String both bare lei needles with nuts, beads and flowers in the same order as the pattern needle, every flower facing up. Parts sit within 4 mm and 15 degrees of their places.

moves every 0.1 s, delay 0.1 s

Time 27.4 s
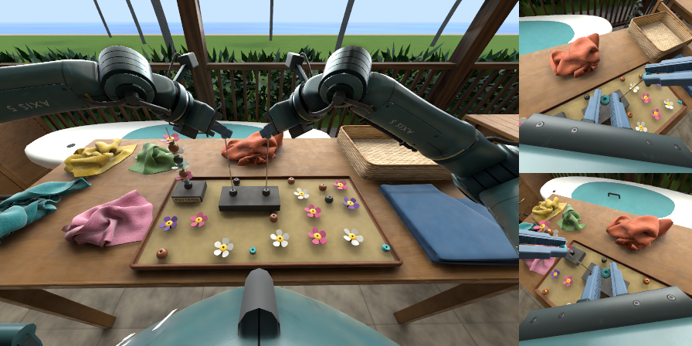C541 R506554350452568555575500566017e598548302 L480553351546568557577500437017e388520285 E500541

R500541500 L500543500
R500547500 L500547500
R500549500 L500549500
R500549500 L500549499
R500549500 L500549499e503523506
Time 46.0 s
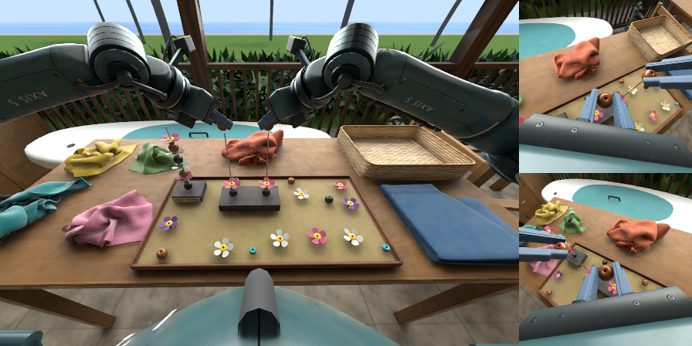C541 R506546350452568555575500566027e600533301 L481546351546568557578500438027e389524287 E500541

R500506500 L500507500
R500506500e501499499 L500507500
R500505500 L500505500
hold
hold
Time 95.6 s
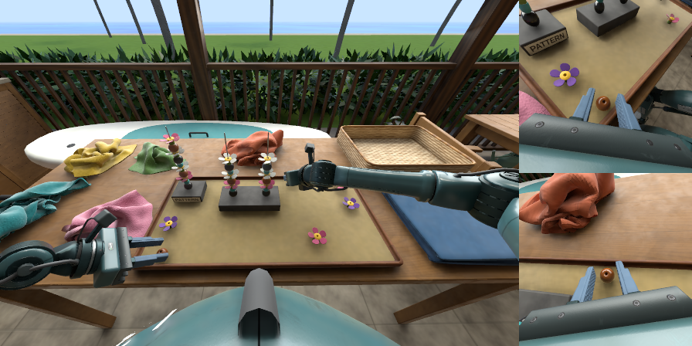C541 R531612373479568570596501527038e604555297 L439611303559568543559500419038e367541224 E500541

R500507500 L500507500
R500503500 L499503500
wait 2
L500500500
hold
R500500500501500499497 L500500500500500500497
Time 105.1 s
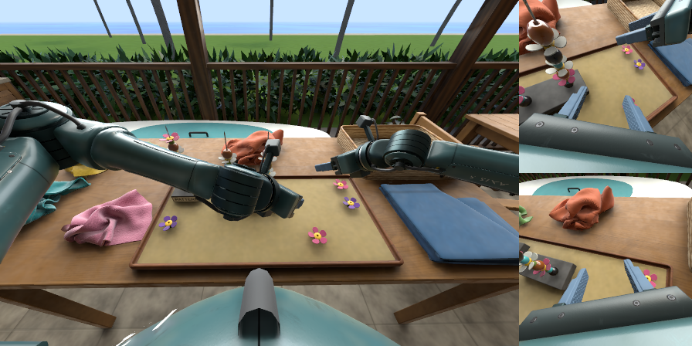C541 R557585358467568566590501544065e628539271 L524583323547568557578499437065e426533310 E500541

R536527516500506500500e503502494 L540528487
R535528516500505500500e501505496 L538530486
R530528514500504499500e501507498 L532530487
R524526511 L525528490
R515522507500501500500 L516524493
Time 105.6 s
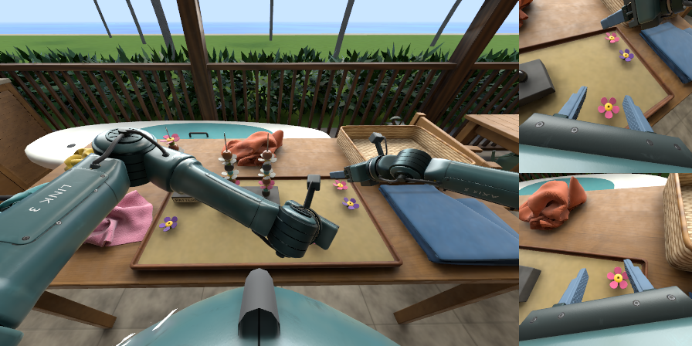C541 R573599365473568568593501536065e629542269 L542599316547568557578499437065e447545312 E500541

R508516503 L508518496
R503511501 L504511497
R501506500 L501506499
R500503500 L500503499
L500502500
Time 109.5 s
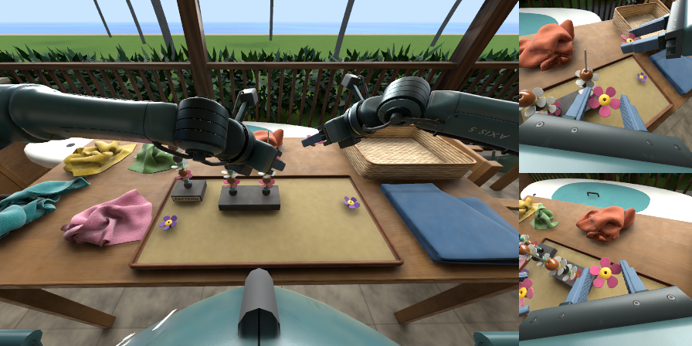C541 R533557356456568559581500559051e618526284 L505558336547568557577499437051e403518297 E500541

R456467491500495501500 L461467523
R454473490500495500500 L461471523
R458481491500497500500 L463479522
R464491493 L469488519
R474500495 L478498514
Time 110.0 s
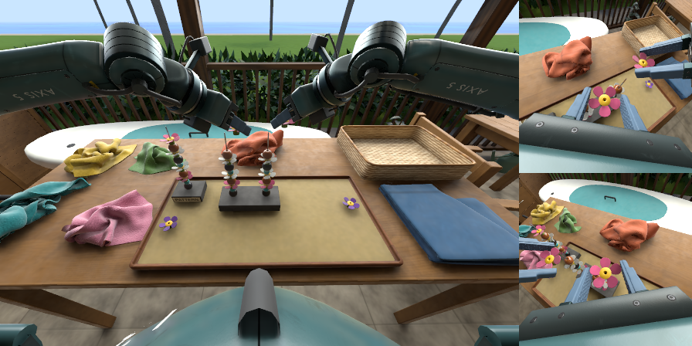C541 R512544352452568555576500565051e605518295 L486544347547567557578499437051e390518287 E500541

R483504497500499501500 L486504509
R492505498 L493505504
R497504500 L498504502
hold
L500502500
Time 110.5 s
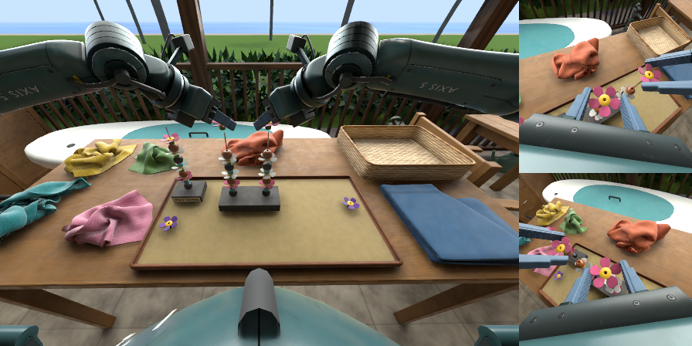C541 R505546351451568555575501566051e602518297 L480545351547568557578499437051e388520285 E500541

hold
hold
hold
R501503500 L500502500
R501505500 L501504500
R501506500 L501506500
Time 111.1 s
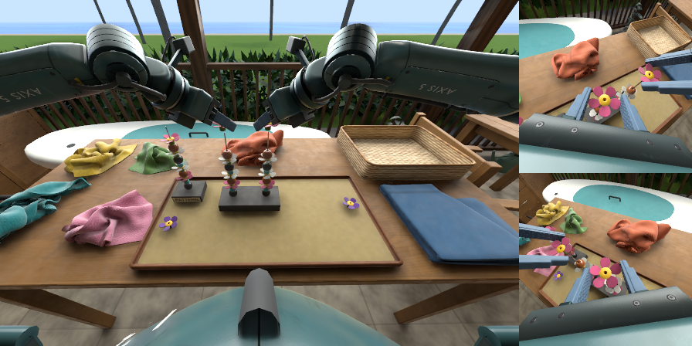C541 R505546351451568555575501566051e602519297 L480546351547568557578499437051e388521285 E500541

R500506500 L501506500
R500506500 L500506500
R500505500 L500506500
R500503500
hold
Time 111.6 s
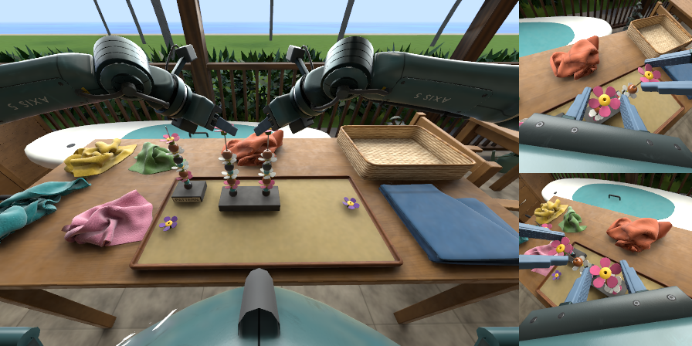C541 R505549351451568555575501566051e603520297 L481549351547568557578499437052e388522286 E500541

hold
R500500500500500499500
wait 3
L499500500
hold
hold
R500507500 L500506500
R500515500e501503500 L500514500
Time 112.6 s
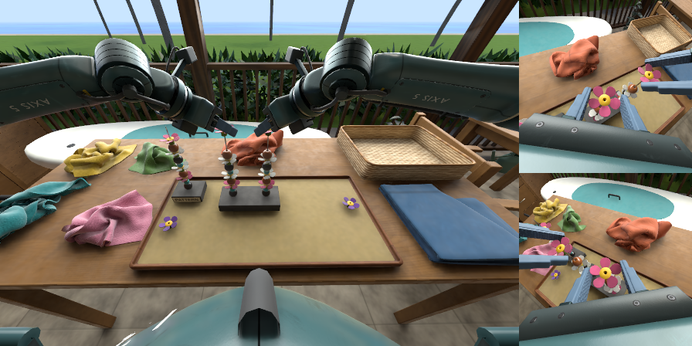C541 R505549351452568555575500566051e602520297 L481549351547567557578499437051e388522286 E500541

R500523500 L500523499e499505500
R500525500 L500525499
R500522500 L500522499
R500514500 L500515500
R500506500 L500506500
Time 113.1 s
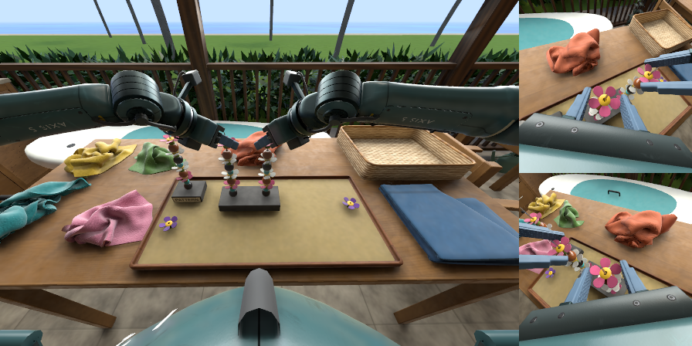C541 R505560351452568555575501566051e603524298 L481560350547568557578499437052e387526286 E500541

hold
hold
R500500500500500500509 L500500500500500500509
hold
hold
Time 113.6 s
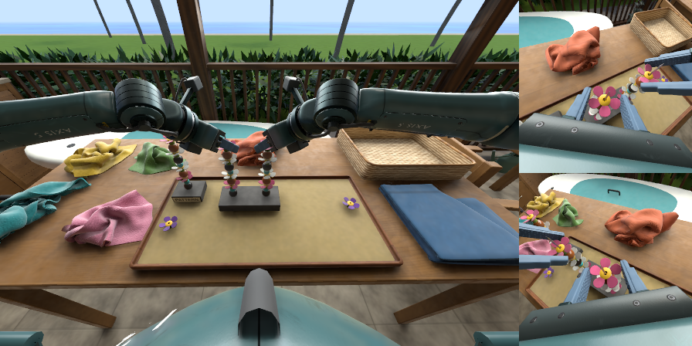C541 R505561351452568555575500566060e603524298 L481561351547568557578499437058e387526286 E500541

hold
R501500500 L500500499
R504497496 L496498495
R509494491 L492495490
R516490485 L485491484
R522488480 L480489479
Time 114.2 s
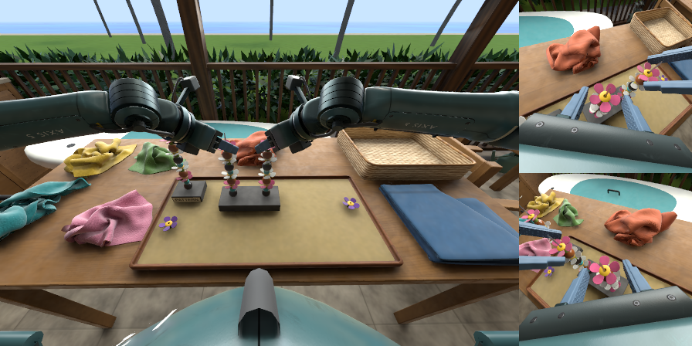C541 R508560348451568555575501566060e607524295 L479559348547567557578499437060e384526282 E500541

R527486476 L474487475
R531486474 L469485473
R533486473 L467485472
R533487473e529500463 L467486473
R529489477 L472488478500500501500
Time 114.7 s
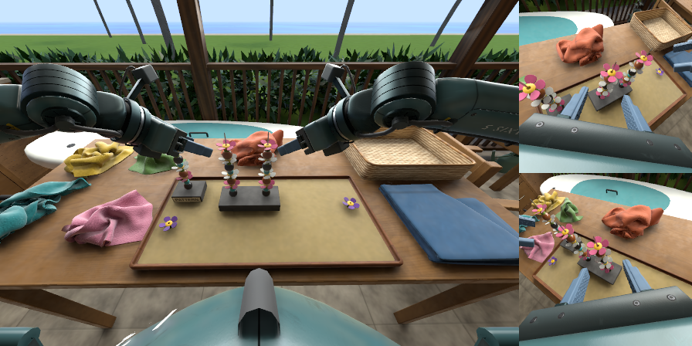C541 R523553335451568555575500566060e621524279 L464552334547567557578500437060e373528263 E500541

R523491482 L477490482
R515494489 L485494488
R509496493 L491497493
L496498497
hold
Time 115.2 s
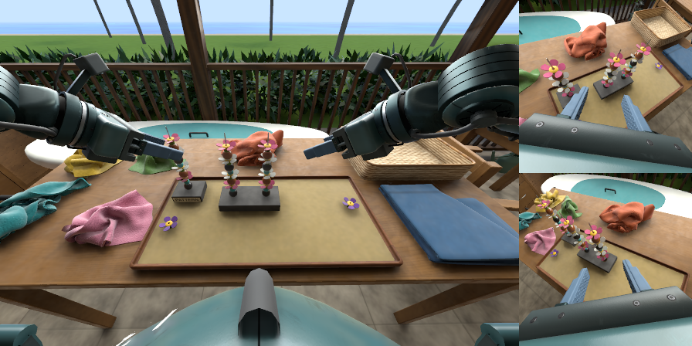C541 R532549328451568555575500566060e627525270 L455549327546568557578500437060e369531254 E500541

hold
hold
hold
hold
hold
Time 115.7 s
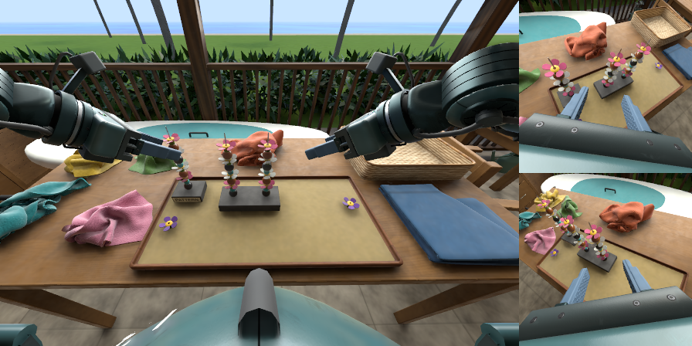C541 R532549328451568555575500566060e627525270 L454548327546568557578500437060e369531254 E500541

hold
hold
hold
hold
hold
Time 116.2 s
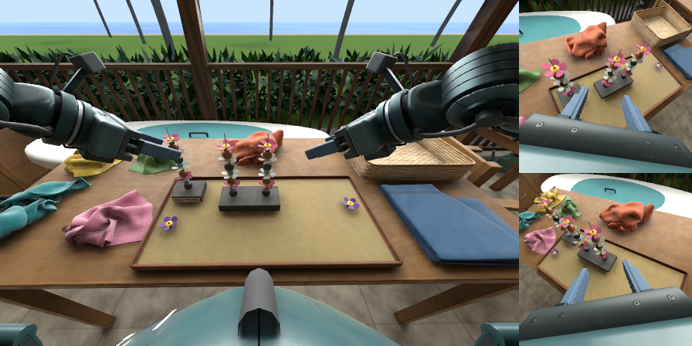C541 R532549328451568555575500566060e627525270 L454548327546568557578500437060e369531254 E500541

done
